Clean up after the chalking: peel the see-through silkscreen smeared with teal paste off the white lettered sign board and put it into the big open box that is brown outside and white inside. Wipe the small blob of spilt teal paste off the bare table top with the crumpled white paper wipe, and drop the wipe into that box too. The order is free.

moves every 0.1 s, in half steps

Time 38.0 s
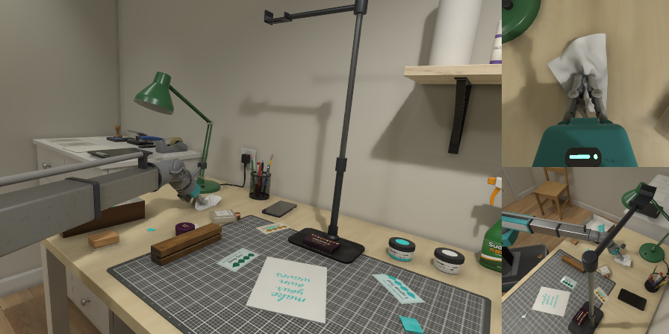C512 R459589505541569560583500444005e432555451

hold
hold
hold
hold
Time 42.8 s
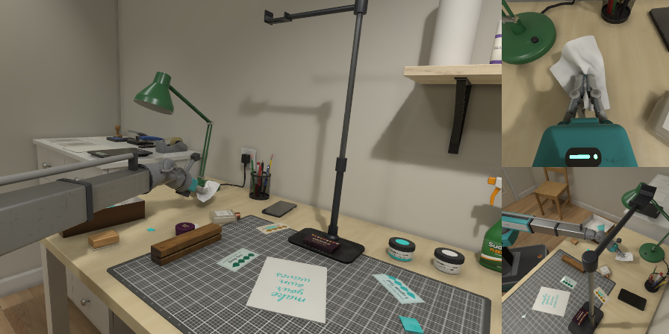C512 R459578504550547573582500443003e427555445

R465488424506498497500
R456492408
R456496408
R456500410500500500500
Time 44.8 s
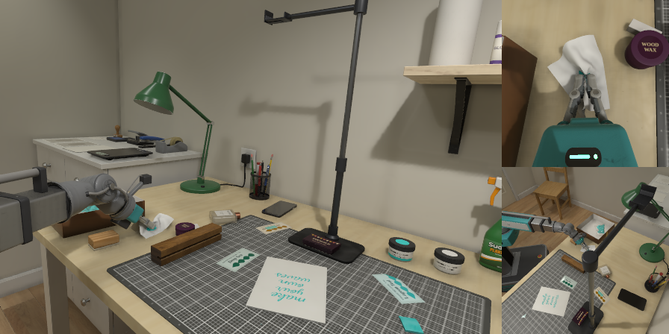C512 R432588446541567562584500445003e405555392

hold
R502500502
R502500504
R504500502
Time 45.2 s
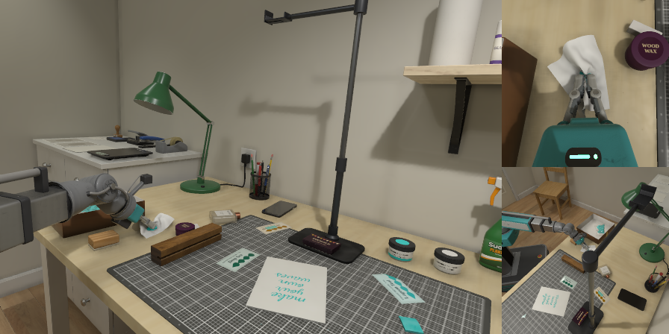C512 R432588447541567562584500445003e405555392

R504500496
R503500494
R499500494
R494502497
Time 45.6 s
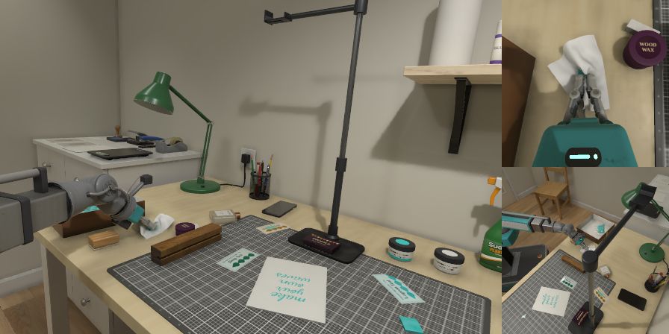C512 R433588446541567562584500445003e406555391

R492502501
R493500505498500500500
R497500508
R501500506
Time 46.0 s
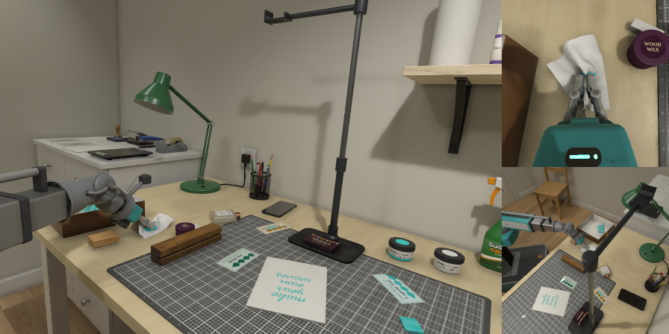C512 R432588447541567562584499445003e405555393

R506500503
R508500499
R509502495500500502500
R505502492
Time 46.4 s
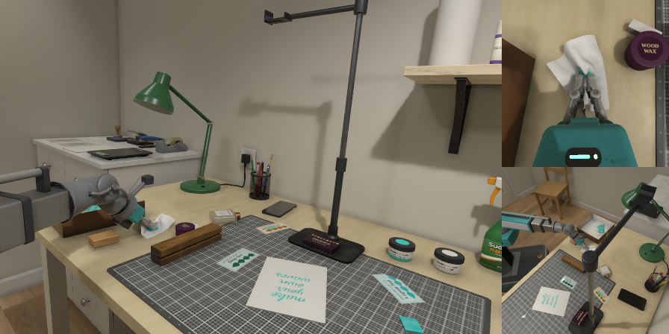C512 R433588446540568562584500445003e406555393

R499500492
R492500497
R490500503
R491500507
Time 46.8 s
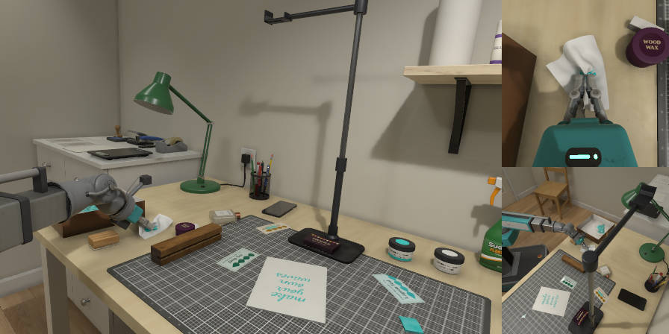C512 R431588446540568562584500445003e405555392

R497500508
R503500506
R508502503
R510502497498500500500
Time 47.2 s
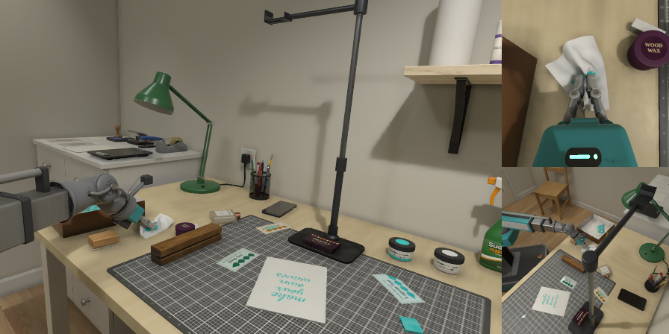C512 R432588447540568562584500445003e405555393

R509500493
R505500492
R497500492
R490500497
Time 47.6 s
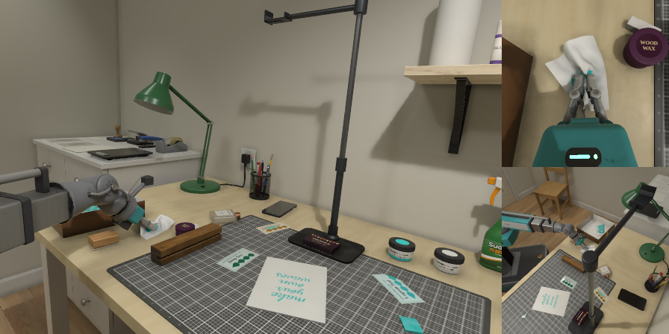C512 R433589446540568561584499445003e406555392

R488500503
R491500509
R497500510
R503502508
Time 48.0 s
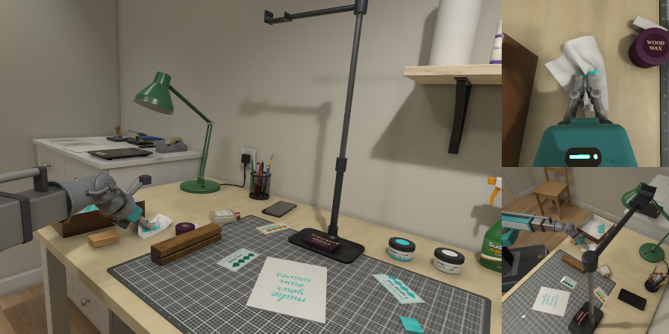C512 R431589447540568561584499445003e405555393

R510502505500500502500
R512502497
R513502491
R507502489
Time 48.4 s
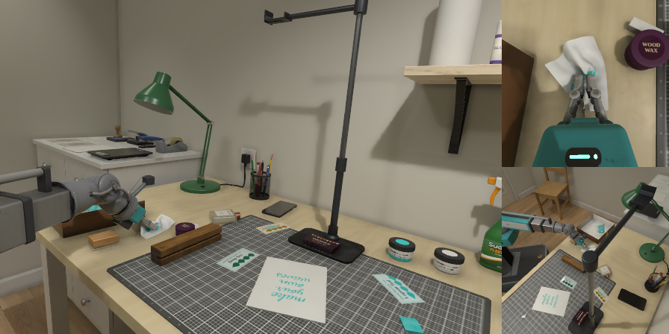C512 R433589446540569561584500445003e407555393

R499502490498500500500
R490502495
R486502503
R487502509
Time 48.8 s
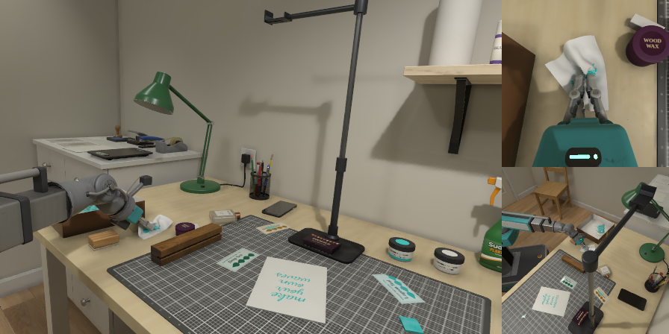C512 R431589446540569561584500445003e405555392

R495502514
R503502510
R511502507
R514502499
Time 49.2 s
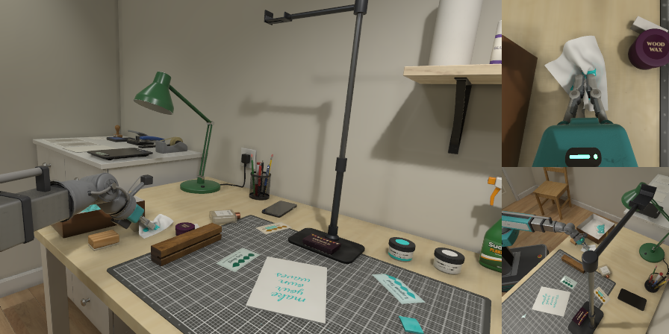C512 R432589447540569561584500446003e405555394

R513502493
R507502491
R501502492
R494502497
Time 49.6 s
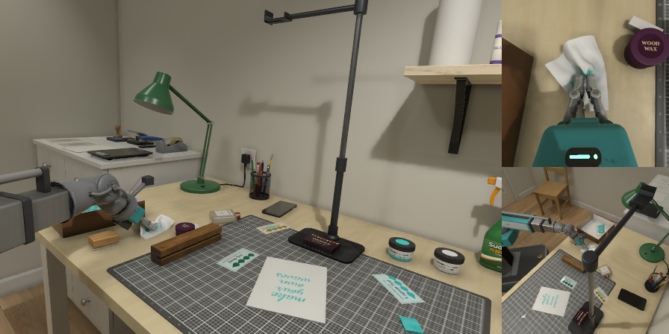C512 R433589446540569561584500446003e406555392

R492502501
hold
hold
hold
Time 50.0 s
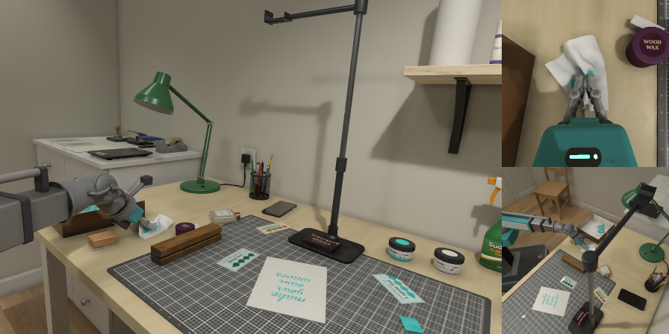C512 R432589446540569561584500445003e406555392

hold
hold
hold
hold
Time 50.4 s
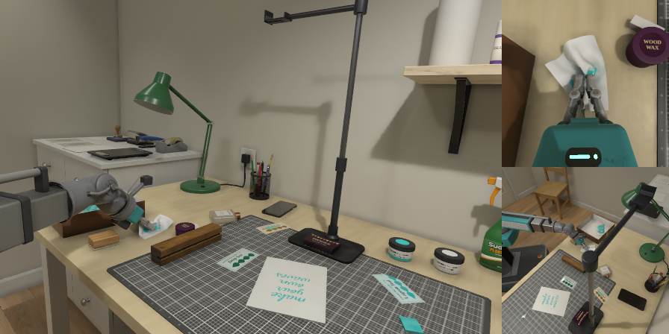C512 R432589446540569561584499445003e406555392

hold
hold
hold
hold
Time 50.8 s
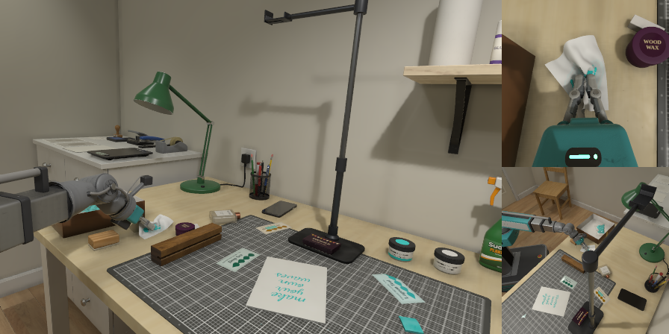C512 R432589446540569561584499445003e405555392

hold
hold
R497492506508500501500
R495482510518500502500
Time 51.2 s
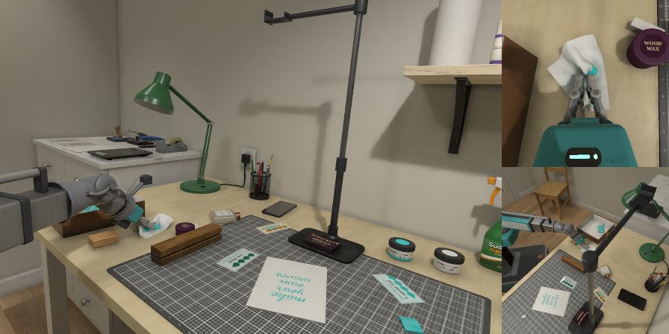C512 R432588447540566564584502445003e405555392

R495482516521500510500
R494488520520498520500
R494494524518498526500
R492496521514498525500
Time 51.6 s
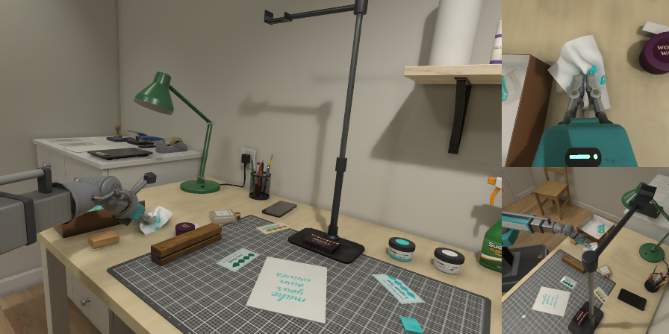C512 R430585451530562573582522448002e408555392

R493506513502498518500
R497512506493500511500
R507512511493500505500
R513506515496498504500
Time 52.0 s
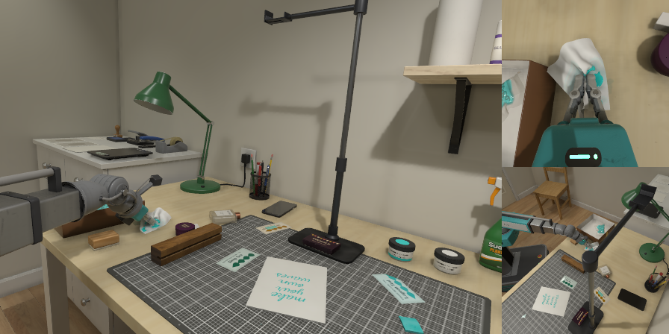C512 R430587453525565572581527447002e410555395

R506502499
R496500480
R484500472
R478500480
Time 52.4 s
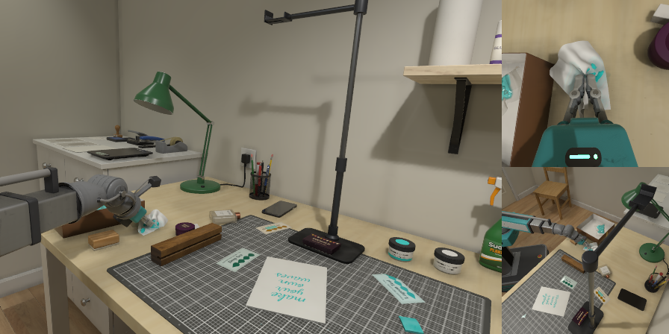C512 R429588450524566571581527448002e410555392

R488500503
R504500524
R519502532
R524500522
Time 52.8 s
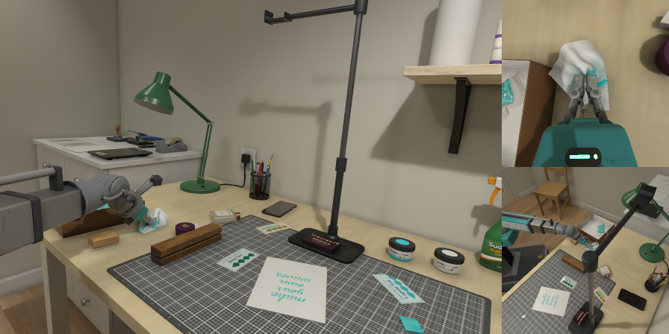C512 R430588455524566571581527448002e410555396

R512500499
R496500476
R483500468
R476500476
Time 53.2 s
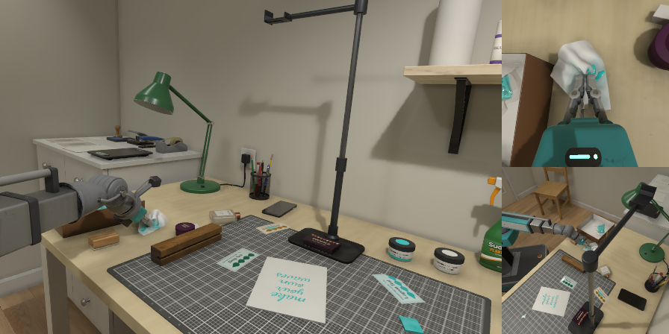C512 R429588450524566571581527448002e410555393

R486500501
R504502524
R519502534
R524500524
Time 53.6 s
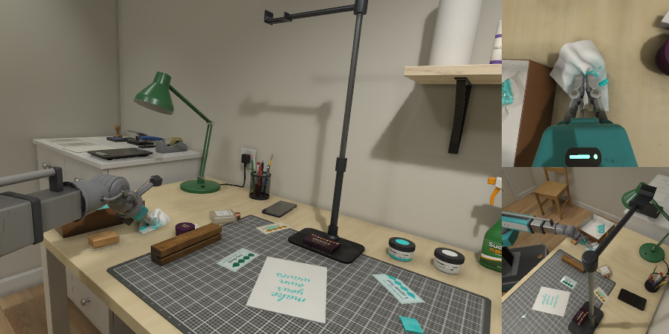C512 R430588455524566571581527448002e410556395

R512498497498500500500
R496500474
R483500468
R476500478
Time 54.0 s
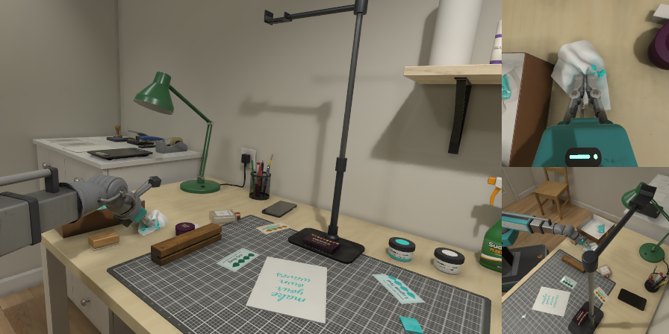C512 R429588450524567571581527448002e410555393

R488500503
R504500524
R519500532
R524500522
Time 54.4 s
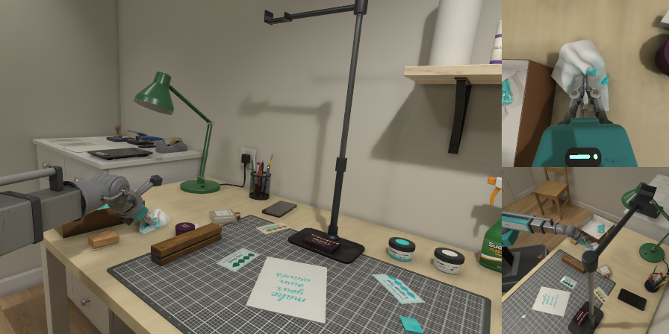C512 R430588454524567571581527447002e410555396

R512500499
R494500477
R484498472
R482500482
